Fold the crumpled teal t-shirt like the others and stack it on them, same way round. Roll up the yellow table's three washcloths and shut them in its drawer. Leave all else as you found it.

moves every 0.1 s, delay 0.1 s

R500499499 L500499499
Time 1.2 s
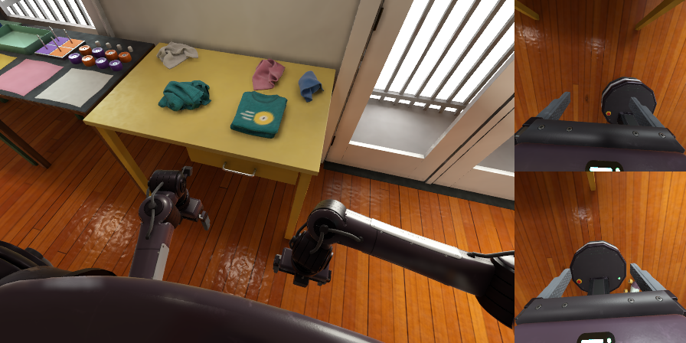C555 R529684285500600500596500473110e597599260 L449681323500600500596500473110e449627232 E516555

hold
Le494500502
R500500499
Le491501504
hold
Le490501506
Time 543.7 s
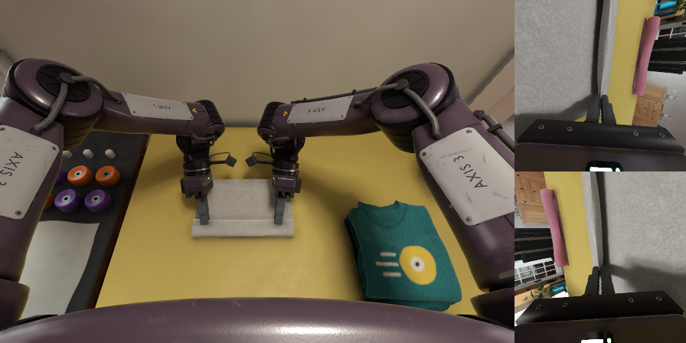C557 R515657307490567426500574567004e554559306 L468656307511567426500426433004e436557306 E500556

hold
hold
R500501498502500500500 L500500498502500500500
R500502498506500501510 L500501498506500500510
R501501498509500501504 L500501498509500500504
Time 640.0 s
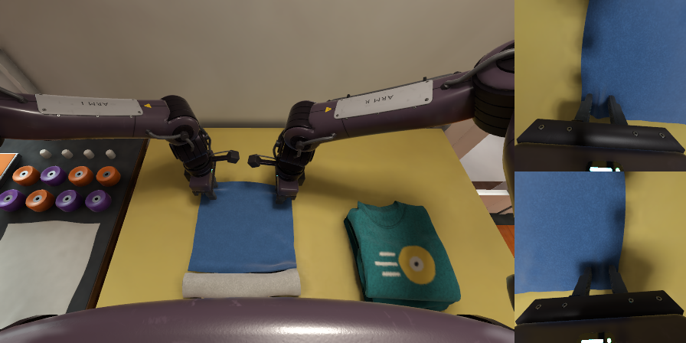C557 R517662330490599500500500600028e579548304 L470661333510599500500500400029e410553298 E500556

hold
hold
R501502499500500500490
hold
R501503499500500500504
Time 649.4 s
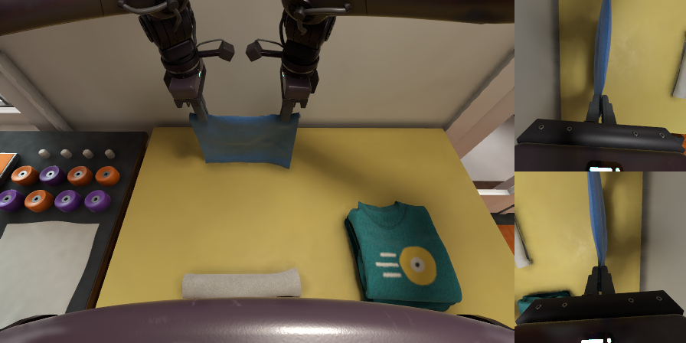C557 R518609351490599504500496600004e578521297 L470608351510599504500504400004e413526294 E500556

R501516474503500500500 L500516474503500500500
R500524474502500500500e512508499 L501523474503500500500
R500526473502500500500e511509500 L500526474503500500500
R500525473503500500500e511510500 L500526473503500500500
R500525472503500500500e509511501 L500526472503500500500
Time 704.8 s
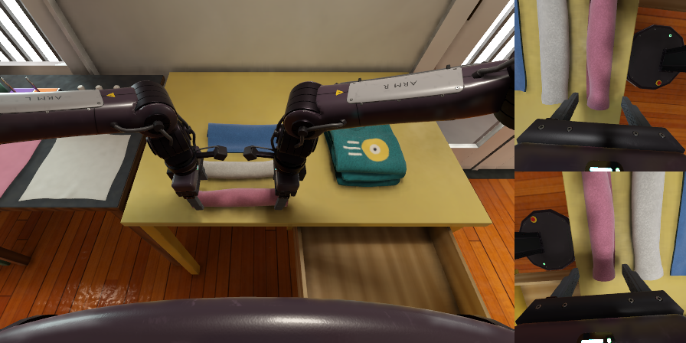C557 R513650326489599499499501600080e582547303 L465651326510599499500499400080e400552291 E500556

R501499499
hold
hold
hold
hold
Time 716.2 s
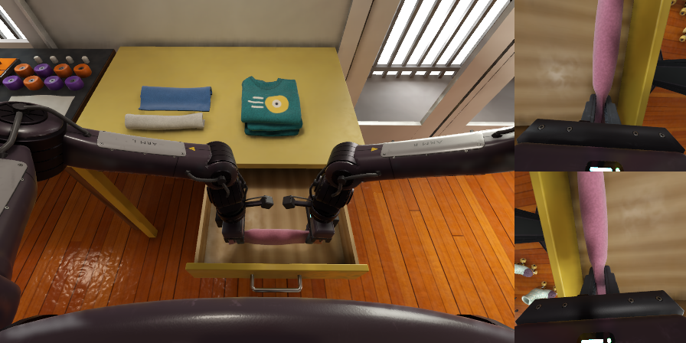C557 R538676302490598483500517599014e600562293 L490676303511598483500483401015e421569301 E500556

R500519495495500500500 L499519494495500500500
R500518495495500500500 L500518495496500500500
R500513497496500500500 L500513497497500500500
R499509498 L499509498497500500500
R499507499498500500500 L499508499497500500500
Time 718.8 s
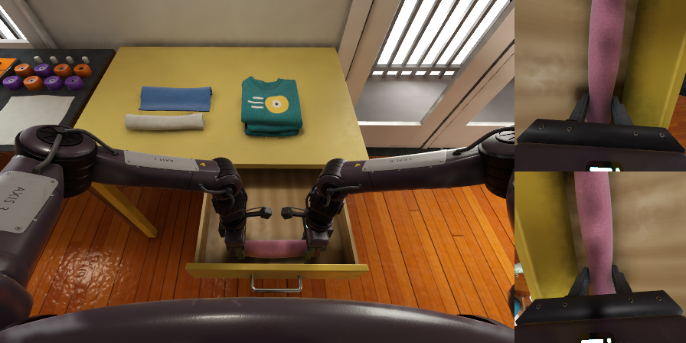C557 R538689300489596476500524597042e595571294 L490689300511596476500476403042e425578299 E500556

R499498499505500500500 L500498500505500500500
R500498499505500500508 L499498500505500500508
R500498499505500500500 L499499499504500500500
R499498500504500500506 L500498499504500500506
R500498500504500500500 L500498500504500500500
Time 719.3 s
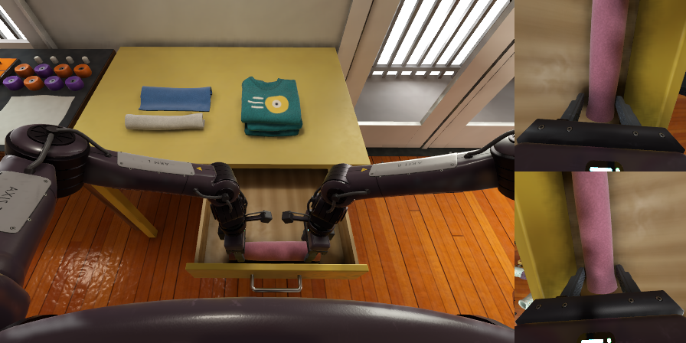C557 R538689300489598485500515599063e598570293 L490689300510598484500484401064e423577299 E500556

R500498500504500500506 L500498500504500500506
R500497500503500500500 L500497499504500500500
R500496500503500500500 L499496500503500500500
R500490500503500500500 L499490500502500500500e499493502
R499484500502500500504 L500484500502500500504e498489503
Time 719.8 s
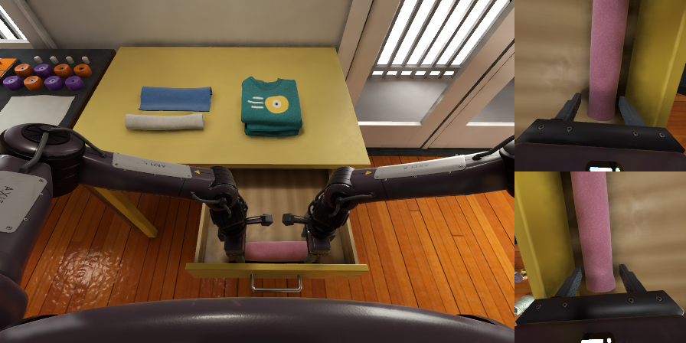C557 R538687300489599491500509600070e601569292 L490687300510599491500491400070e422575299 E500556

R499481500 L500481500
R500481500501500499503 L499481500501500500503
R500479502502500500500 L500479503502500500500
R499478504502500500503 L499478504502500500503
R500478505502500500500 L500477505502500500500
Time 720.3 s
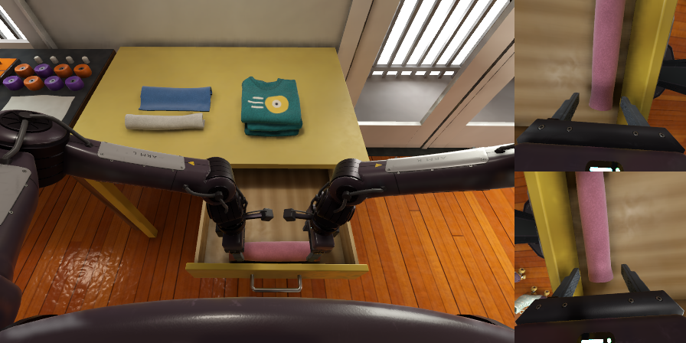C557 R538677301489599494500506600077e604564290 L490678301510599494500494400077e419571300 E500556

R500479504502500500500 L500479504502500500500
R499486502 L500487502
hold
hold
hold
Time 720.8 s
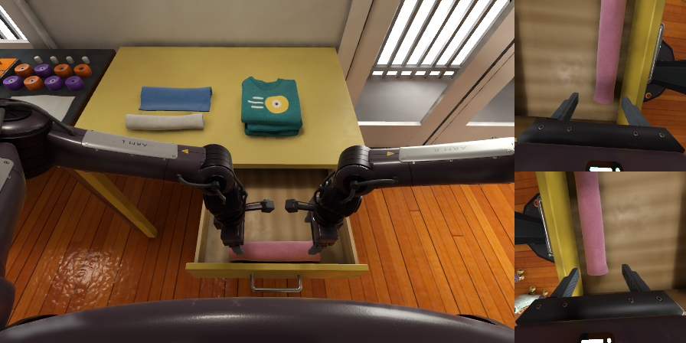C557 R538669303489599496501504600080e606560289 L490669303510599496500496400080e417566300 E500556

R498482509501499499500 L498481509501501500500
R496463519502499499500 L496463519502501500500e493476501
R495456523503500500500 L494456522503500500500e492471500
R495459522503500500500 L494459522e493475499
R495467525 L495467525501500500500e497480500
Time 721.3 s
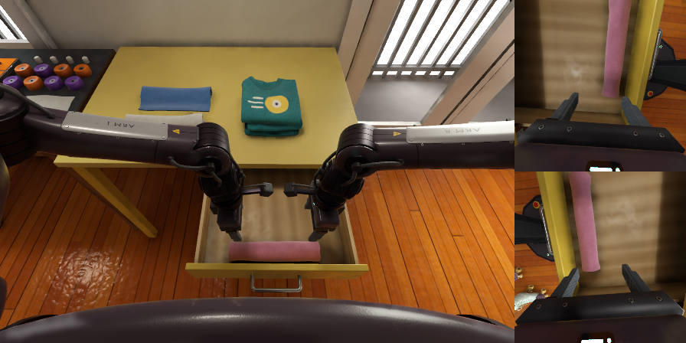C557 R536655311490599500500500600080e606551290 L489655311511599499500499400080e414555300 E500556

R495475528 L495475529
R494479530 L495479530
R495479529 L495479529
R495478529e485488509 L495479528
R495480529e482487510 L495479529
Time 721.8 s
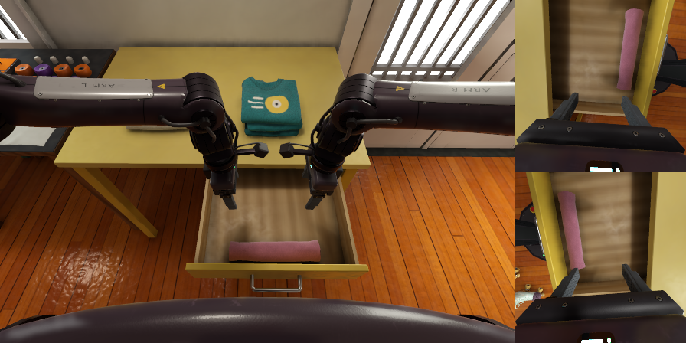C557 R534641327490599500500500600080e600545293 L486641327511599499500499400080e414548300 E500556

R495485532 L495485532
R496491535500500500503 L496492535501500500503
R496494537 L496494537
R496495536500500500505 L496494537500500500505
R496494536 L496494536e524494507
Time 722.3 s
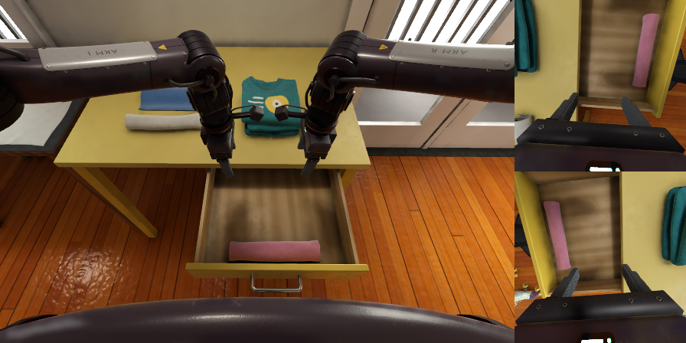C557 R531635346490599499499501600080e589542299 L484635346511599500500500400080e422545302 E500556

R497494533 L497494533e526496507
R498495519 L498495520
R499497505
hold
R500499498
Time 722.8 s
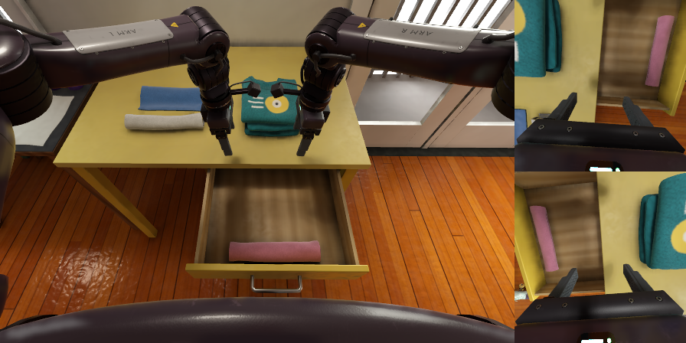C557 R530633358490599499499501600085e582542302 L483633358511599499499499400085e428544303 E500556

R500500499501500500500
hold
hold
R500499498
hold
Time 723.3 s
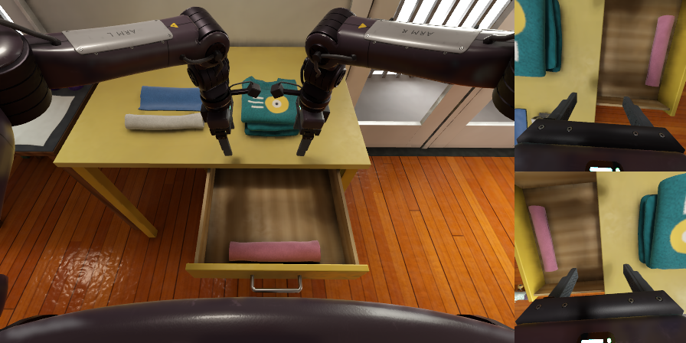C557 R530633358490599500499500600085e582542302 L483633358511599500500500400085e428544304 E500556

hold
hold
hold
L500499498
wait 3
B501501500
B505506500
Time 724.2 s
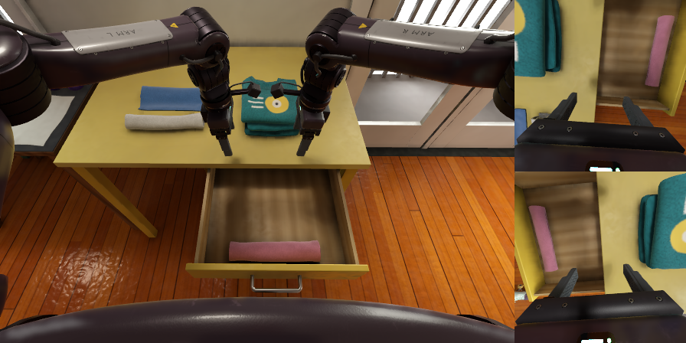C557 R530633358490599500499500600085e582542302 L483633358511599500500500400085e427544304 E500556

B511512500
L498501500500500500500 B517518500
B522523500
B527529500
B531533500
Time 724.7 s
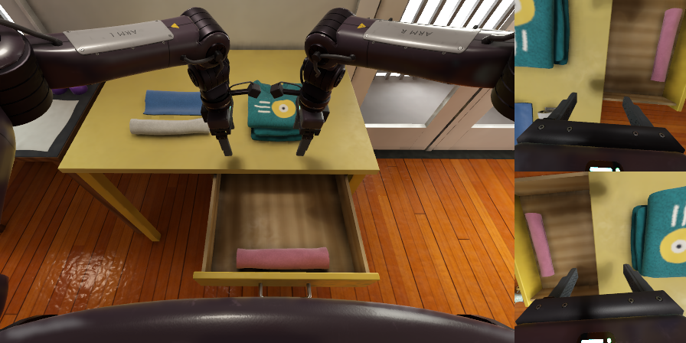C557 R530633358490599500499500600085e580542304 L482633358510599500500500400085e425544306 E500556

B534537500
B538541501
B541545501
B543546500
B544548500
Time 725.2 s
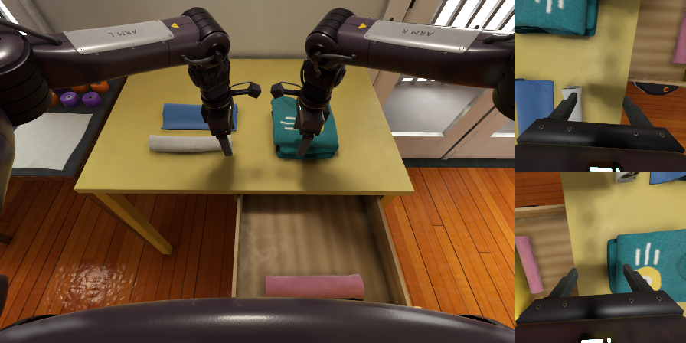C557 R530633358490599500499500600085e579542305 L483633358510599500500500400085e425544307 E500556

B545549500
B545549500
B545547501
B543546501
B541544500
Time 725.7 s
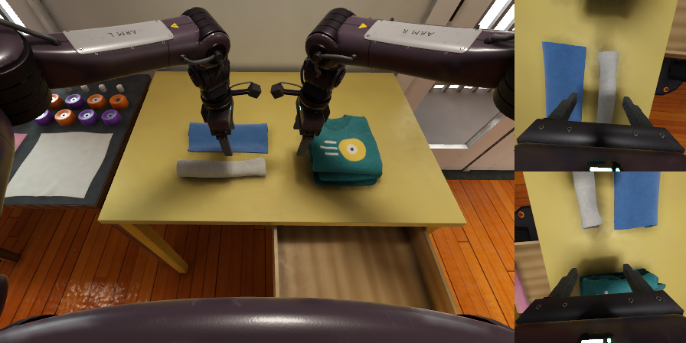C557 R530633358490599500499500600085e583542302 L483633358511599500500500400085e428544304 E500556

B538541500
B534537500
B530533500
B526528500
B521523500
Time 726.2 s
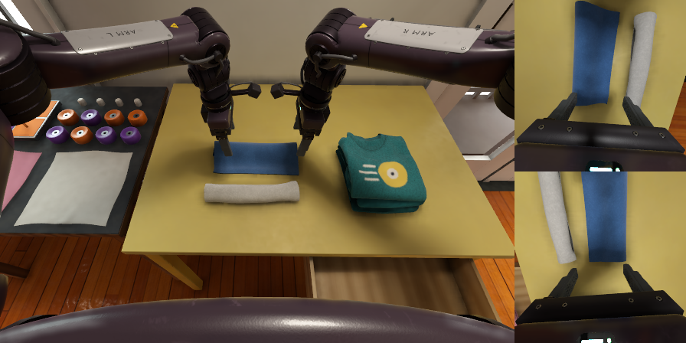C557 R530633357490599500499500600085e583542301 L483633357511599500499500400085e428544303 E500556

B516517500
B511511500
R502499498 B505505500
hold
hold
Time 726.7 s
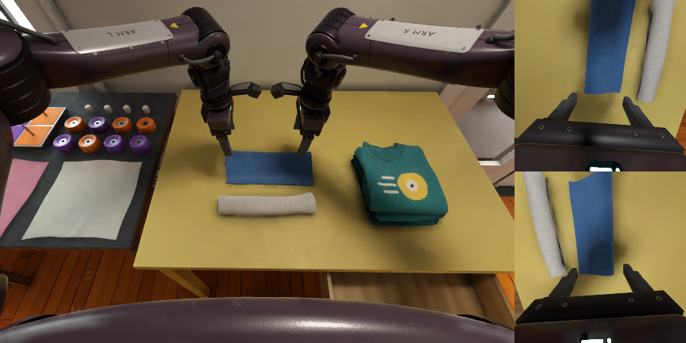C557 R530633357490599500499500600085e583542301 L483633357511599500500500400085e428544303 E500556

hold
hold
hold
hold
hold
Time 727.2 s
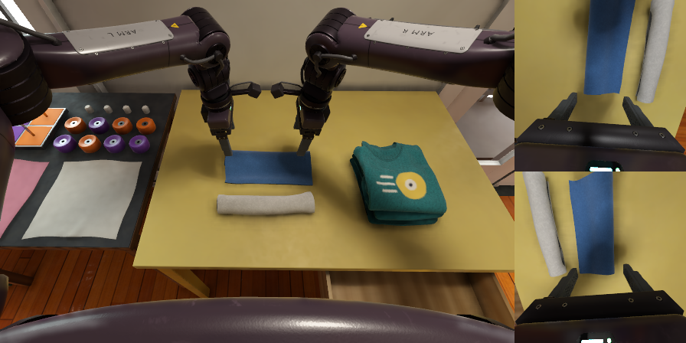C557 R530633358490599500499500600085e582542302 L483633358510599500500500400085e428544304 E500556

hold
hold
R502509502500500500497 L502509502500500500497
R505519505500500500495 L504519506500500500495
R506523506500501500500 L505523507
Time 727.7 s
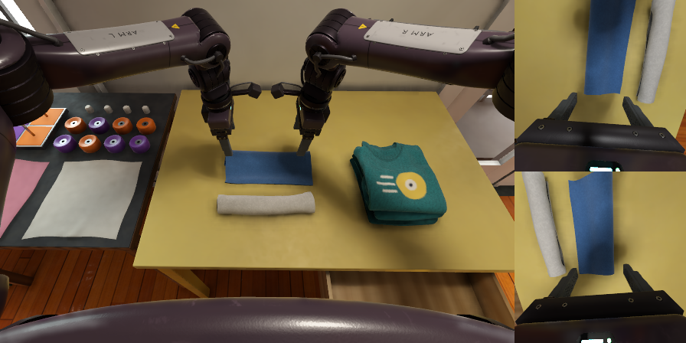C557 R531635359490599500499500600085e582543302 L483635358511599500500500400085e429545304 E500556

R505522506500501500500 L505521507501500500497
R504520503499500500500 L504520504500500500500
R502519501499500500500 L502520501499499500500
R501520500498500500500 L501520500498500500500
R501519500498500500500 L501519500498500500500
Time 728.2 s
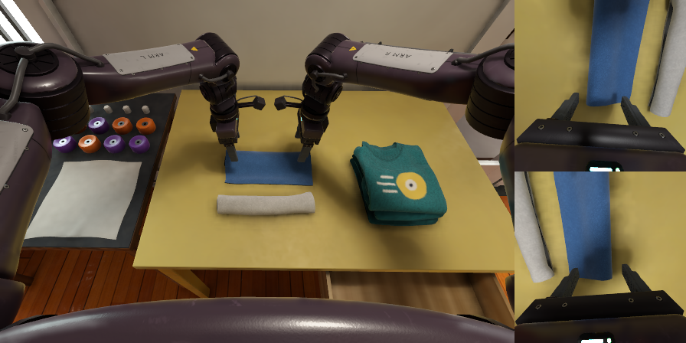C557 R533647361490599499500501600080e579550304 L485647362510599499500499400079e436552306 E500556

R501512500499500500497 L500511500
R500503499500500500497
R500498498501500500497
R500498498500500500497
R500499498500500500500
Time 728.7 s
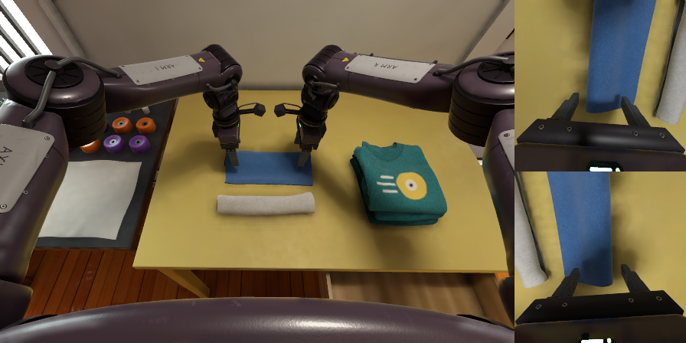C557 R533653362490599497500503600077e576553304 L486652362510599497500497400079e439556306 E500556

hold
R500499499
hold
hold
hold
hold
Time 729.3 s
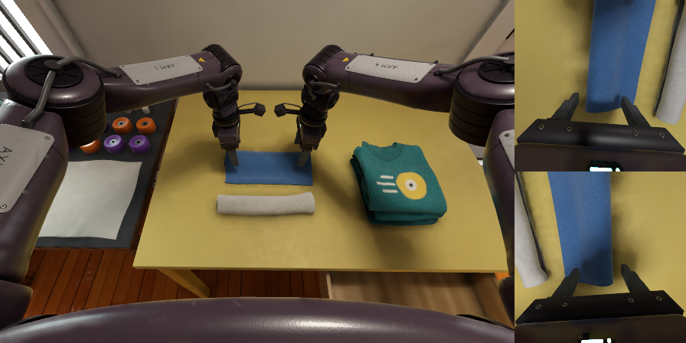C557 R533652362490599497500503600077e576553304 L486652362510599497500497400079e439556306 E500556

hold
R500499498
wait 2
R500509498499500500500 L500510499499500500497
R500519498498500500497 L500520499498500500495
R500522498 L500522499
R500518498 L499518499
R500510497 L499510498500500500500
